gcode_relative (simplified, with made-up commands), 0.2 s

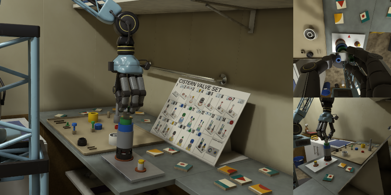R 179 -463 207, -9 -1 -100, -99 -14 10, 51, tips 0 -30 175, 30 21 176, 0 45 180, -30 21 176. Base. Camera -818 -86 447, 89 -41 -19, -40 -91 6

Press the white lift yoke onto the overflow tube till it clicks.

G91 G1 X-0.1 Y0.7 Z-1.3 A0.0 B0.0 C0.0 S52.1
M100 (thumb) 0.0 -2.2 0.1
M100 (index) 0.0 1.3 0.1
M100 (middle) 0.0 2.1 0.1
M100 (ring) 0.0 1.4 0.0
